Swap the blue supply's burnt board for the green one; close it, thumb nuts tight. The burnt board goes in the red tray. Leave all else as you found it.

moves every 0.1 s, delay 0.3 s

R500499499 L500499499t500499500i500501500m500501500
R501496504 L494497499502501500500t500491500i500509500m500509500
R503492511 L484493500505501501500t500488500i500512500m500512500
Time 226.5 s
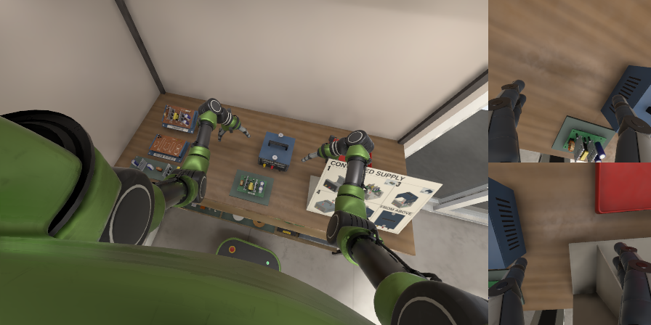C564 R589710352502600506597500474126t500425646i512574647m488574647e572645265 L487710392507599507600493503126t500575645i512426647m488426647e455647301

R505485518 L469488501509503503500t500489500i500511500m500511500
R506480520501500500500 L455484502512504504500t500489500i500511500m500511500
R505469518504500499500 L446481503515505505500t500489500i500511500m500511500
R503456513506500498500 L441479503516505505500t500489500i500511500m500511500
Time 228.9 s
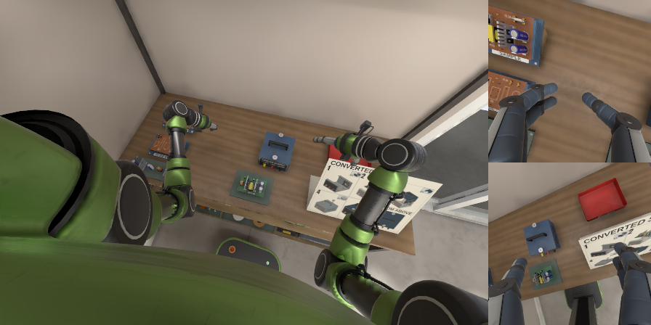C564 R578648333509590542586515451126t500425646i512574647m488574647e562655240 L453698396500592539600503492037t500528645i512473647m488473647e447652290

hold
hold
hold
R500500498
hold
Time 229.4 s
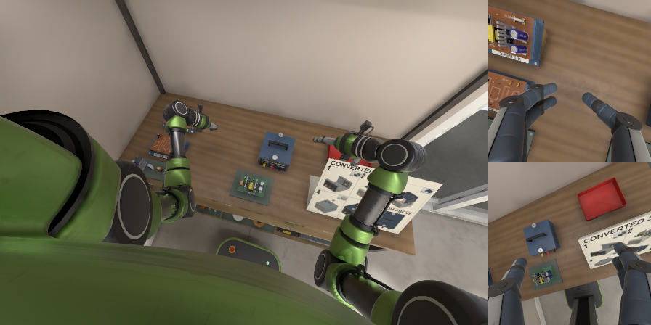C564 R578648333509591541585514450126t500425646i512574647m488574647e562655240 L453698396500592539600503492037t500528645i512473647m488473647e447652290

L500498498
R500499498
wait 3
B498498495
B493492483
B486483467
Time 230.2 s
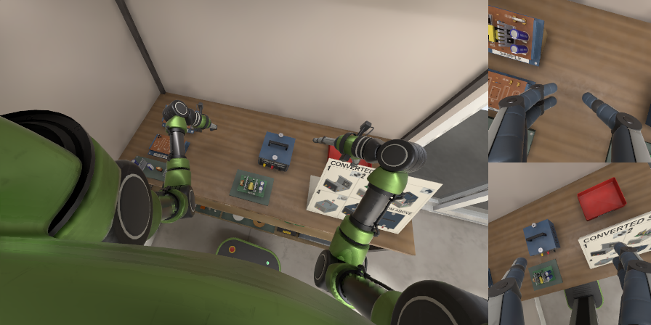C564 R578648333509591542585514450126t500425646i512574647m488574647e562655240 L453698395500592539600503492037t500528645i512473647m488473647e447652289

B479476453
B473471441
B469467434
B468466431
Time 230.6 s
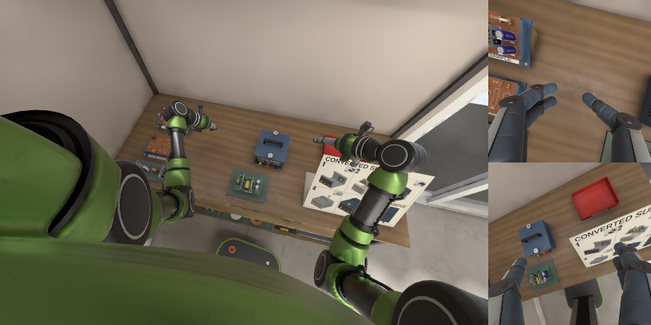C564 R579648331509591541585514450126t500425646i512574647m488574647e565655234 L454699394501592539600503492037t500528645i512473647m488473647e452652285

B469467432
B473471438
B478476449
B484482463
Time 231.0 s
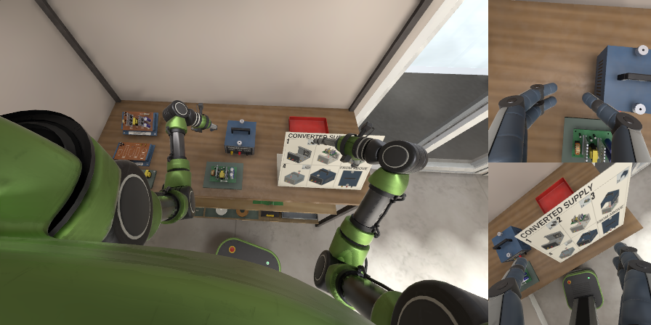C564 R577648333509590542585515450126t500425646i512574647m488574647e561655236 L452698395500592539600504492037t500528645i512473647m488473647e448652289

B490490478
hold
hold
hold
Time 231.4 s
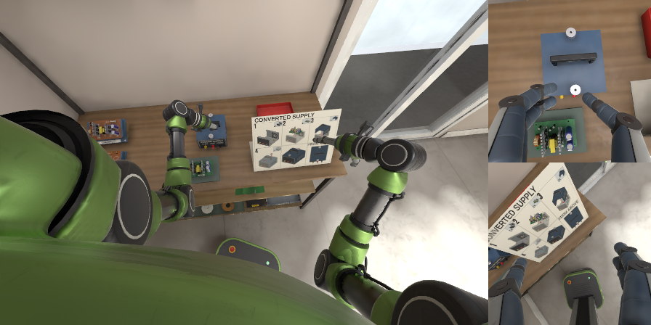C564 R578648334509590542585515450126t500425646i512574647m488574647e561655241 L452698396500592539600504492037t500528645i512473647m488473647e446652291

hold
hold
hold
hold
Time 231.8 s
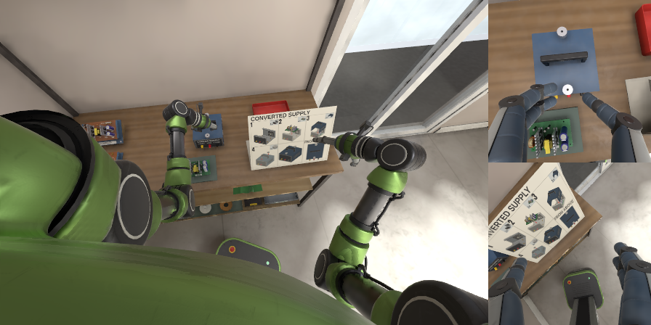C564 R578648333509591541585514450126t500425646i512574647m488574647e562655240 L453698396500592539600503492037t500528645i512473647m488473647e447652289

hold
hold
hold
hold
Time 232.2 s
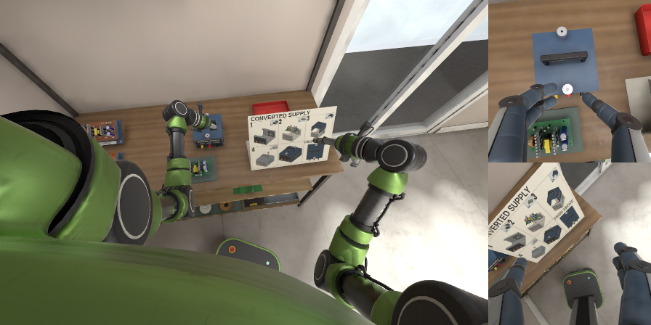C564 R578648333509590542585515450126t500425646i512574647m488574647e561655240 L453698395500592539600503492037t500528645i512473647m488473647e446652290

hold
hold
L500501500496501501500t500497499i500503499m500503499
L500504502490502502500t500484495i500513497m500513497
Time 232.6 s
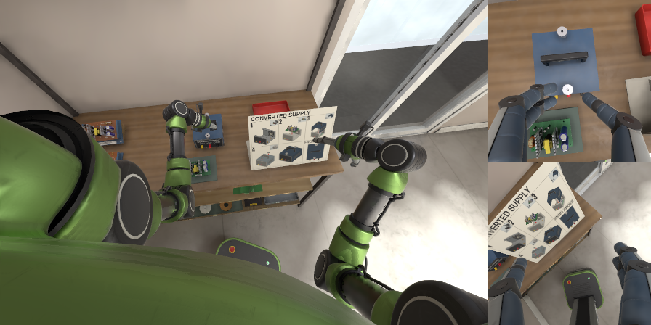C564 R578648333509591541585514450126t500425646i512574647m488574647e562655240 L453698395500592539600503492037t500528645i512473647m488473647e447652289

L499509506483503504500t500494499i500505499m500505499
L499513507477504505500t500482494i500515496m500515496
L499517508475505506500t500507503i500495502m500495502
L499520507475505505500i500494502m500494502
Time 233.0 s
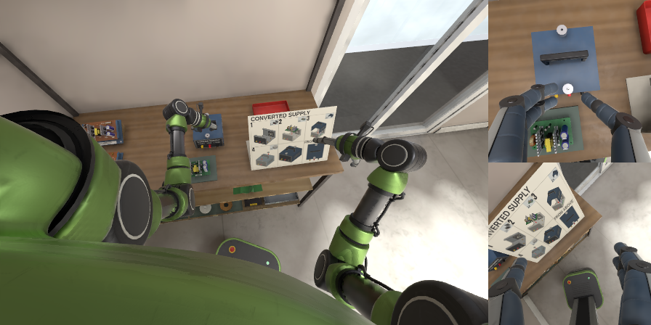C564 R578648333509590542585515450126t500425646i512574647m488574647e562655240 L453699396499594533599504490023t500520643i512479645m488479645e446650295

L500524503482504504500
L500526500
L500523498
L499518498500504500500
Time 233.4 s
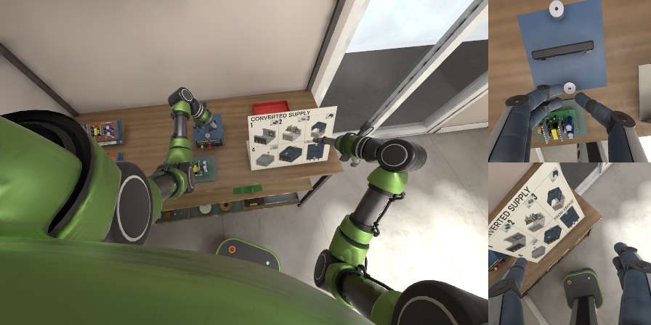C564 R578648333509591542585514450126t500425646i512574647m488574647e562655239 L452706398494600507598507483026t500522645i512479646m488479646e446641312

L499511498500524500500
L499506498500546500500
L500502499500564500500
L500500498500572500500
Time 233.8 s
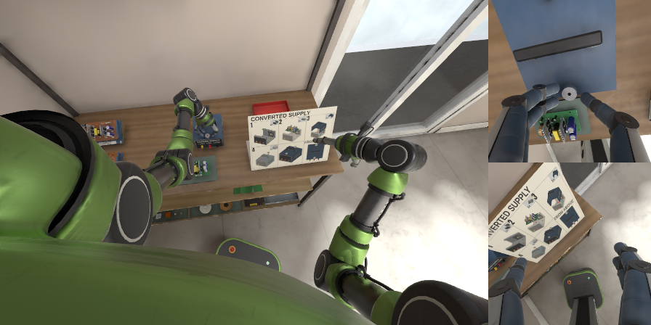C564 R578647333509591542585514450126t500425646i512574647m488574647e561655240 L452713398493600501598507479031t500525646i512476647m488476647e446638317

L501498497499575500500
L500497496499575500500
L500497496499575500500
L499498497499575500500
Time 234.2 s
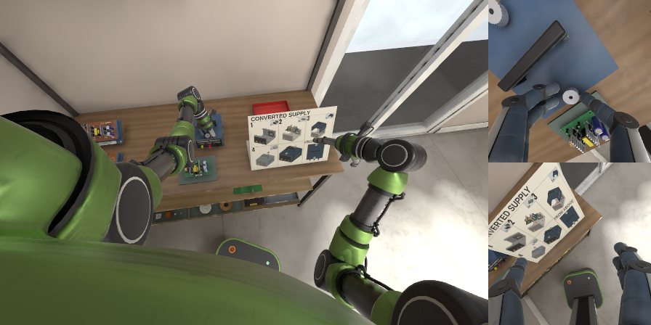C564 R578648333509591541585514450126t500425646i512574647m488574647e562655239 L452715398495600507562508422031t500525646i512476647m488476647e448630327

L499499498499576501500
L499500498499572501500
L500500498499552501500
L500500497500529501500
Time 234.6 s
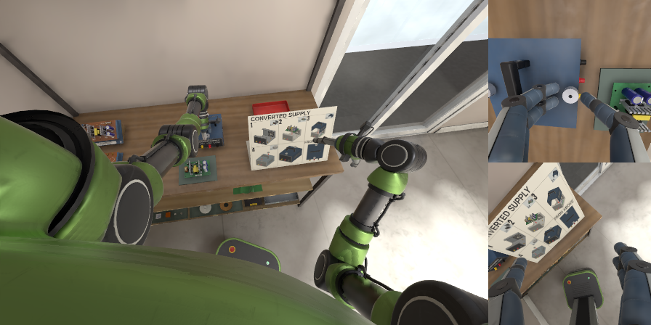C564 R578648333509591542585514450126t500425646i512574647m488574647e561655239 L451715398502600508482508402031t500525646i512476647m488476647e452627329

L500499498
hold
hold
hold
